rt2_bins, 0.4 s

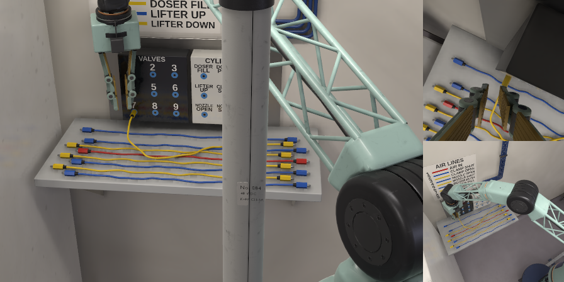R 896 596 117, 9 2 -100, 29 -96 1, 22. Camera -681 174 856, 87 10 -48, 10 -99 -1

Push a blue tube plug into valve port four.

0 122 144 128 128 127 189 223
